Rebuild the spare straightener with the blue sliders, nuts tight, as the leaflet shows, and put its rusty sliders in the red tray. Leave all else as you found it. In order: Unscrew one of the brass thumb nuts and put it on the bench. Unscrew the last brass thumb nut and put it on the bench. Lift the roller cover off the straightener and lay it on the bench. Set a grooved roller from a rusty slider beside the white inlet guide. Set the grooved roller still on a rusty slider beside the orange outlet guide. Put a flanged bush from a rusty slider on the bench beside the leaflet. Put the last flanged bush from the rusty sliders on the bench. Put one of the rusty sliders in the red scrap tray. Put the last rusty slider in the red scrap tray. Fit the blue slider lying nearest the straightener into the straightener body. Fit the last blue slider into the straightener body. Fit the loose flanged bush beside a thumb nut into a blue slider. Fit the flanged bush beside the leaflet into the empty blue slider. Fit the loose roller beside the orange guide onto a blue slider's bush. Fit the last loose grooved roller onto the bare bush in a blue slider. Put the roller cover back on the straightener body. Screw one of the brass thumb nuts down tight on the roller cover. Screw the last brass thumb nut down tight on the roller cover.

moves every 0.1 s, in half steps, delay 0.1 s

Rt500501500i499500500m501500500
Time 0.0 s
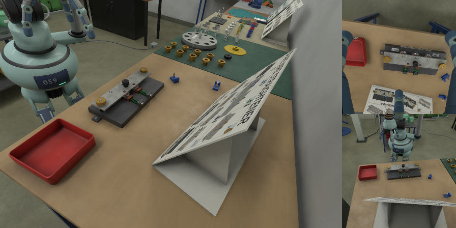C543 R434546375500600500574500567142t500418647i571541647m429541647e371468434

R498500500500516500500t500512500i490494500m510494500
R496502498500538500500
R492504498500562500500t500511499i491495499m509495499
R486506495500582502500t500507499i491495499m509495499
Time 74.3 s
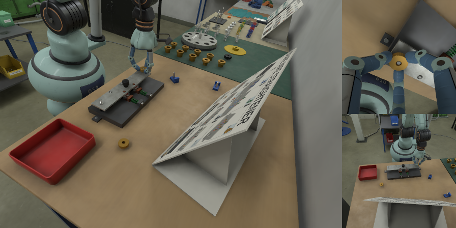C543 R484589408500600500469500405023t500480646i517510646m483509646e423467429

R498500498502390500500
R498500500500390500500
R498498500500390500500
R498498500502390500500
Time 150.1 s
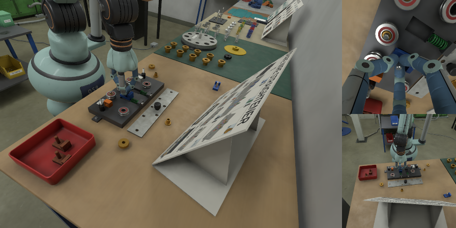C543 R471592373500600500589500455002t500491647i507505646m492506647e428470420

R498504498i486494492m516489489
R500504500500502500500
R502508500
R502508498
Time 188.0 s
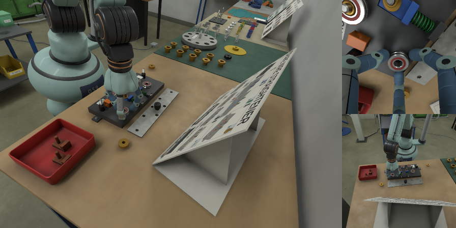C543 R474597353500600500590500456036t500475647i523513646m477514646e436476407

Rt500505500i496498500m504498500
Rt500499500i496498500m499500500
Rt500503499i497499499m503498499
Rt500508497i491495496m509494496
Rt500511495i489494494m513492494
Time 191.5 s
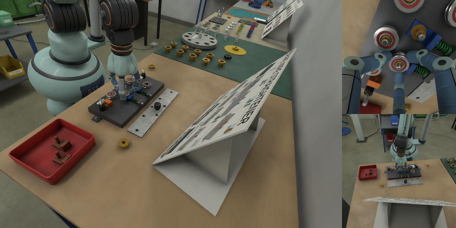C543 R471596374500600500590500456028t500479646i518511646m479512646e429471419

Rt500499500i501500500m499500500
Rt500497500i502501500m497501500
Rt500495500i504502500m496502500
Rt500491500i507504500m494503500
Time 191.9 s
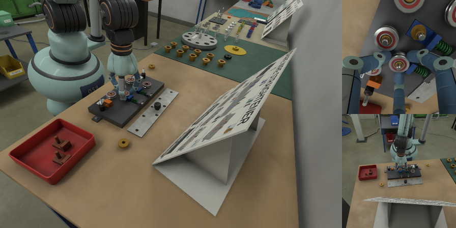C543 R471596374500600500590500456032t500477647i520512646m478513647e429471419

Rt500493500
Rt500496500m499501500
hold
R500498500m501499500
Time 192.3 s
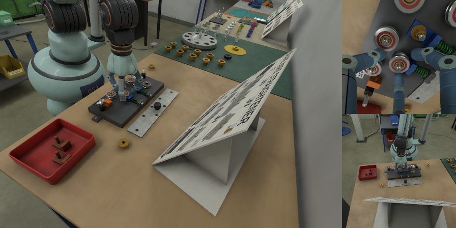C543 R471596374500600500590500456046t500469647i526515646m473516647e429471419

hold
R500492500
R500484500
R500474500
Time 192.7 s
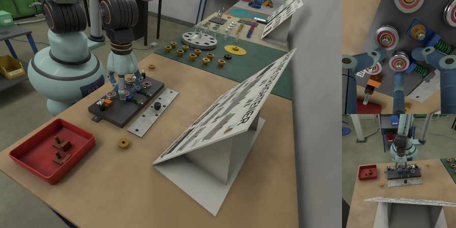C543 R471594374500600500590500456045t500469647i526516646m473515647e429470419

R502464502
R513464511
R527470524
R546480539
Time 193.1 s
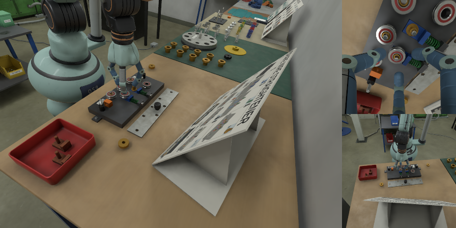C543 R473587375500600500590500455045t500469647i526516646m473515647e426469423

R563490552
R570498561
R572502563
R563508554
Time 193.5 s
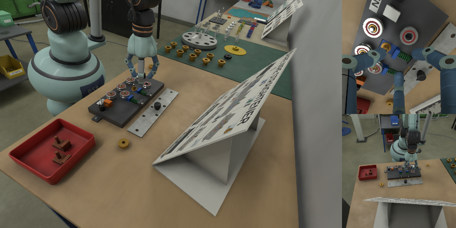C543 R487585387499600499590500455045t500469647i526516646m473515647e427469424

R548514541
R528518526
R513516511
R506510504
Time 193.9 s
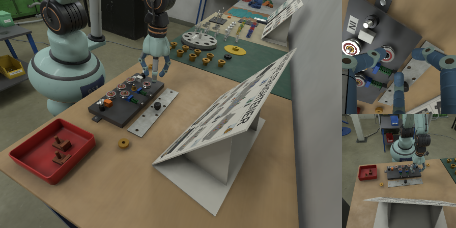C543 R495588395499600500590501455045t500469647i526516646m473515647e433471424

hold
hold
hold
hold
R486500495500486500500
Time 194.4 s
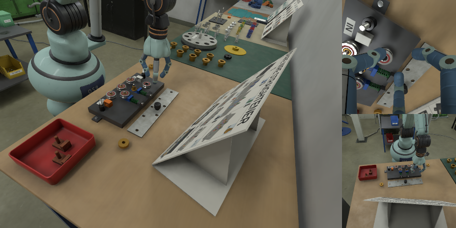C543 R496589396500600500590500455045t500469647i526516646m473515647e434471423

R473500490500470500500
R467500488500466500500
R471500490500468500500
R482500495500480500500
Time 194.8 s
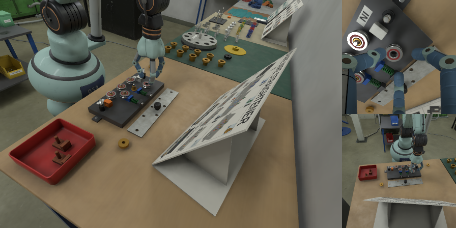C543 R490589393500600500597500475045t500469647i526516646m473515647e431470424

hold
hold
hold
R500512500
R500526500
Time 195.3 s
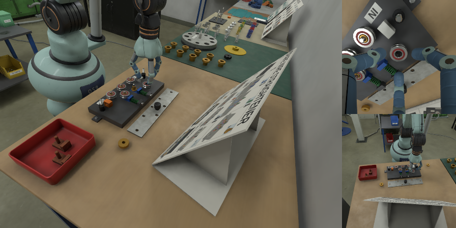C543 R489589393500600500598500481045t500469647i526516646m473515647e430470424

R500528500500502500500
R500524500
R500520500
R500512500
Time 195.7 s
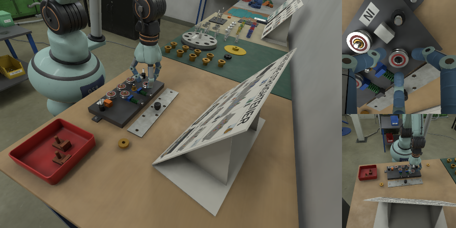C543 R489595393500600500598500480045t500469647i526516646m473515647e433471423

R500506500
hold
hold
hold
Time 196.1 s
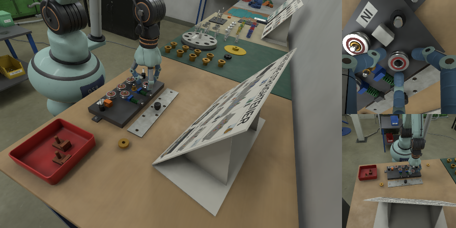C543 R489596393500600500598500480045t500469647i526516646m473515647e434472422

Rt500505500i497498500m504498500
hold
Rt500505500m504498500
Rt500505500i497498500m504498500
Rt500505500i497498500m504498500
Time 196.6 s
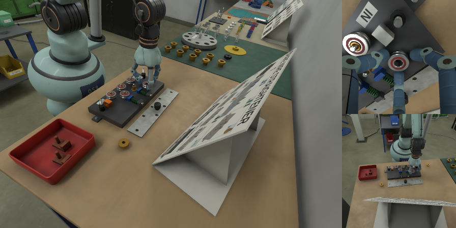C543 R489596393500600500598500480037t500474647i524514646m477513647e434472422

Rt500505500i497498501m504497500
Rt500503500i497498501m504497500
Rt500500499i496498501m500499500
Ri495497500
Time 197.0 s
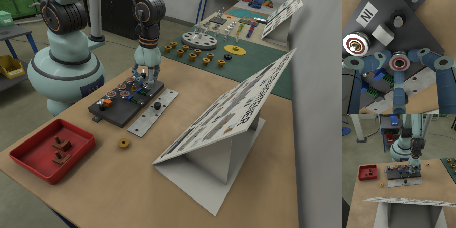C543 R489596393500600500598500480030t500478647i521512647m480512647e434472422

Rt500505498i496497498m505497498
Rt500510497i491495495m512493495
Rt500512496i489494494m515492494
R500494500
R500482500m513492494
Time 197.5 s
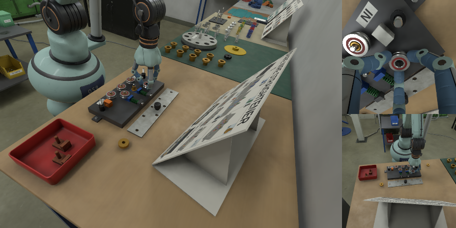C543 R489596393500600500598500480028t500479646i519511647m481512647e434472422

R494470498500504500500
R485458491500512500500
R471462480500520500500i488493494m513491493
R454478469500526500500t500512495i486492493m515490492
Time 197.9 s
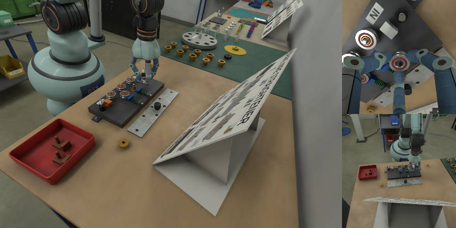C543 R487589392500600500596500474028t500479646i519511647m481512647e430470424

R452496469500526502500t500513495i485491492m517489491
R465506478500522502500t500514494i484491492
R483506489500516502500
R494502496
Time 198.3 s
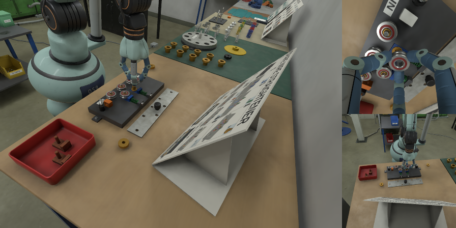C543 R478588386500600500590500457027t500479646i519511646m481511647e425468425

hold
hold
hold
R498502502498500498500
R498504502
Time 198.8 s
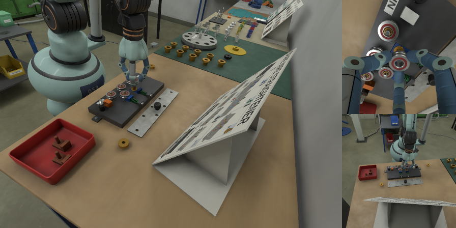C543 R478588386499600500590501455027t500479646i519511646m481511647e425468425

R498504502
R500506500
R500508500
R500510500
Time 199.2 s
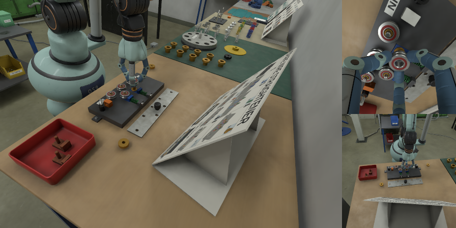C543 R477590386500600499590499455027t500479646i519511646m481511647e425468425

R500514500
R500520500
R500522500
R500520500
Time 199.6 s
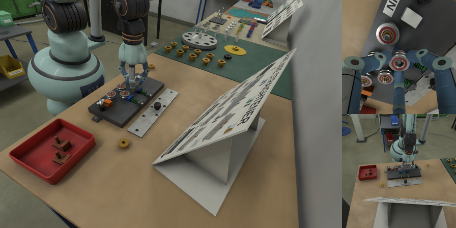C543 R477593386500600499590499455027t500479646i519511646m481511647e427469424

R500512500
hold
hold
Rt500507497i492495496m509494496
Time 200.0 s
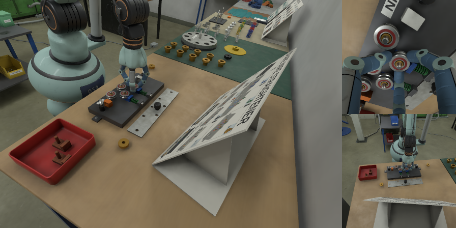C543 R477595386500600499590499455028t500479646i519511647m481512647e429470423

Rt500499500i499500500m501500500
Rt500498500i502501500m498501500
Rt500496500i503502500m496502500
Rt500493500i506503500m494503500
hold
Ri503502500m497501500
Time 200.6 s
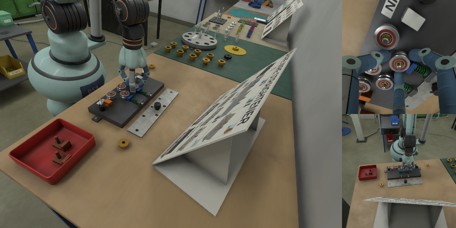C543 R477596386500600499590499455038t500473647i523514647m476514647e429470423

Rt500499500
Rm501500500
hold
hold
R500498500
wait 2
R500496500
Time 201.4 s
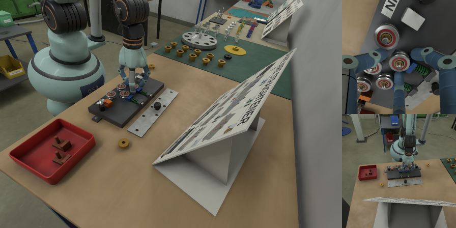C543 R477595386500600499590499455042t500471647i525515647m475515647e429470423

R500490500
R500480500
R500468500
R510466493500488500500
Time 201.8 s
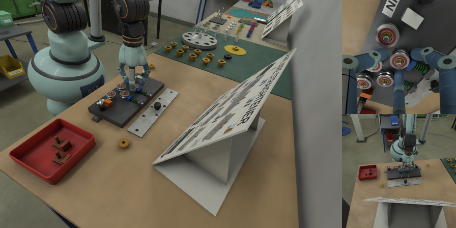C543 R477593386500600499590499455042t500471647i525515647m475515647e427469424

R525472478500468500500
R549482457500446500500
R570494438500428500500
R578504433500420502500
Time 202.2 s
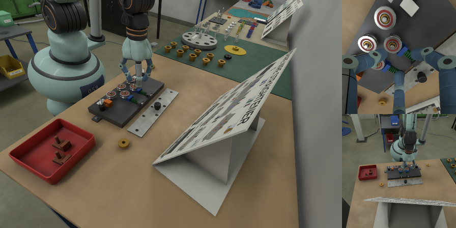C543 R483587381501600499597499478042t500471647i525515647m475515647e428469423

R574510437500416500500
R557514450500422498500
R532518470498436498500
R515516487498458500500
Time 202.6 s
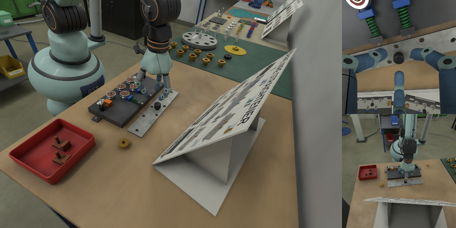C543 R498589368500600500593500537042t500471647i525515647m475515647e441477412

R504506496498482500500
hold
R500500500
hold
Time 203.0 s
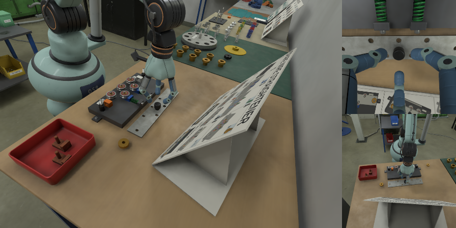C543 R500591366500600499584500554042t500471647i525515647m475515647e443478411

R500506500t500502499i497498499m503497499
R498516502502498500500t500507498i492495497m509494497
R498526502t500502499i497498499m504497498
R500530500t500506499i493495498m508495497
